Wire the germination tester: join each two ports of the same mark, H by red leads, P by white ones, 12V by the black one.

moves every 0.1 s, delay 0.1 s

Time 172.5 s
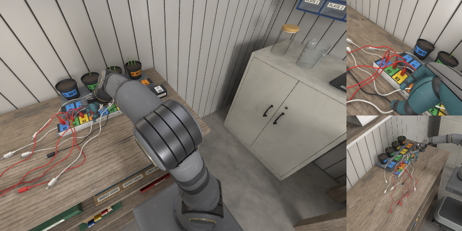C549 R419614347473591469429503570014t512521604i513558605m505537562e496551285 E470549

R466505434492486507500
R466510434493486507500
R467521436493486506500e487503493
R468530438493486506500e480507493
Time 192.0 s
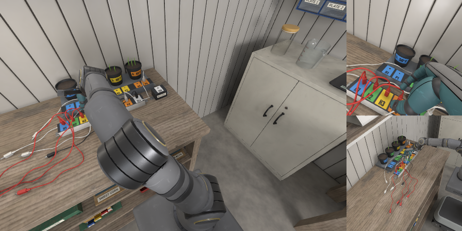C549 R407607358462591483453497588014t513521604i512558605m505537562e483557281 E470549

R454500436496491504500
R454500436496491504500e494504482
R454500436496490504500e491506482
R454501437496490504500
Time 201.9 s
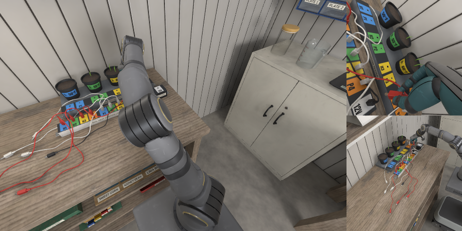C549 R453605399515597518422501563001t513528604i514546605m505537553e486560300 E470549

R509506557513501490500
R483512555513500490500
R466524545512500491500
R461533534512500491500t504520492i504483492m500501499
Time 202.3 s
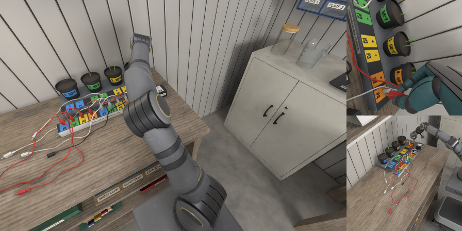C549 R460606417526591531423501564001t513528604i514546605m505537553e484568311 E470549

R468539522509500493500
R479538513507500495500
R489531507
R495522503
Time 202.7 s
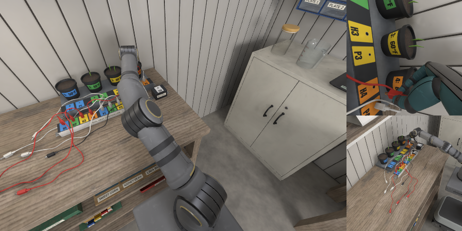C549 R450616426534585540423501564002t514528604i513547605m505538553e478579317 E470549

R498512501
hold
hold
hold
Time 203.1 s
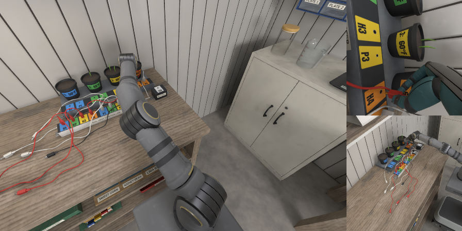C549 R449622427535584541423500564002t515528604i513547605m505538553e477581317 E470549

R501500500
Rt501519492
hold
R500500500
R499501498497500497500
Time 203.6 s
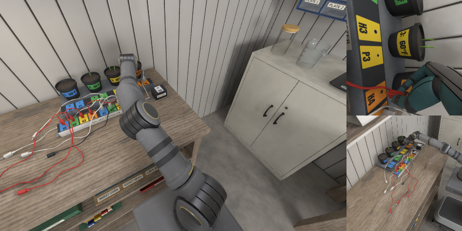C549 R449622427535584541423500564002t514529604i513547605m505538553e477581317 E470549

R498503497494500495500
R499506501
R500509506
R501509507
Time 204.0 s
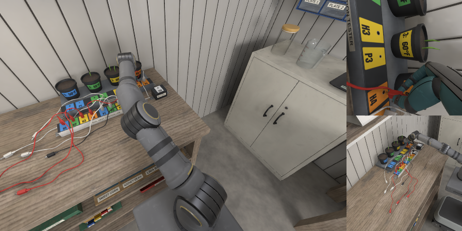C549 R449623426538584538423506564002t514529604i513547605m505538553e477584319 E470549

R501507504
R501504501
R501504499
Rt501518493i504481491
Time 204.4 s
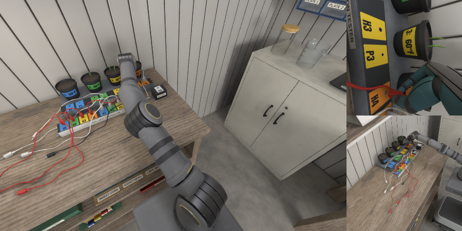C549 R449625428539585537423507564001t514529604i513547605m505538553e478586322 E470549

hold
hold
hold
R502504500
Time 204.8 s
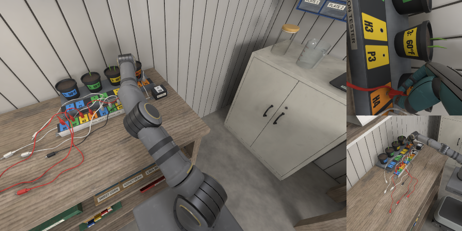C549 R449626427538585537423507564001t513529604i513548605m505538553e477586321 E470549

R502506499
R502508499t501517494i504482492
R502508500
R502509500
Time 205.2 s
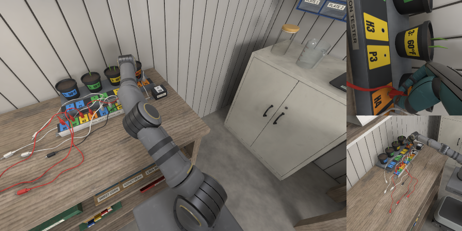C548 R449626427538584538423506564002t513529604i513548605m505538553e477586321 E470549

R503509500
R503509500
hold
R502504501
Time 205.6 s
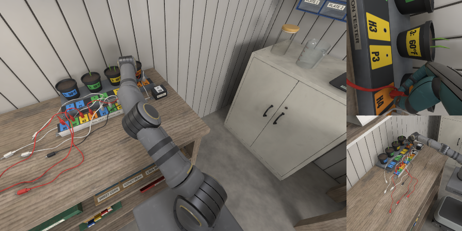C548 R449627427538584538423506564002t511529604i513548605m505538553e477585321 E470549

R501500501
hold
hold
Rt503517494i503483493
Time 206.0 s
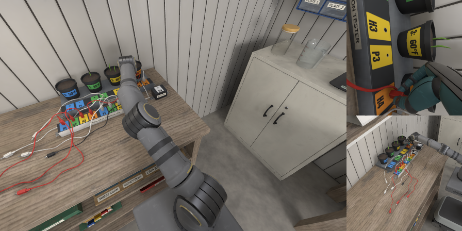C549 R449627427538585537423507564002t512528604i513547605m505538553e477585321 E470549

hold
hold
hold
Ri498482492
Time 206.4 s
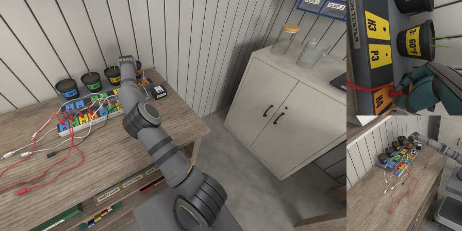C549 R449627427538585537423507564002t514529604i519547606m505538553e477586321 E470549

Re504496502
Re507493504
Re512490505
Re513491506
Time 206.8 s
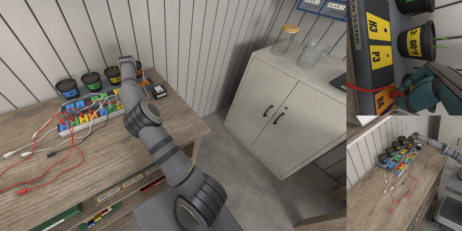C549 R449628427538585537423507564002t512528604i513547605m505538553e478585321 E470549

Rt503518494e514491507
R501499501t502514495i502486494m500500501
R500499500t501503498i500498498m500500503
Rt501495500i500508500m500497507
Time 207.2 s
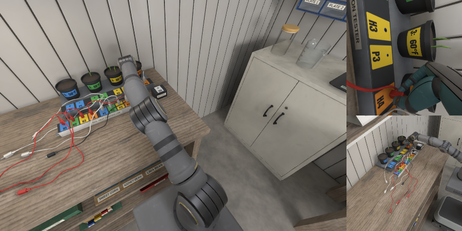C549 R449628427538585537423507564002t512528604i513547605m505538553e482582323 E470549

R500498500t501493500i499510500m500499505
Rt501493501i499511501
R500497499i499506500m500500502
R498494497t500499500i500502500m500500502
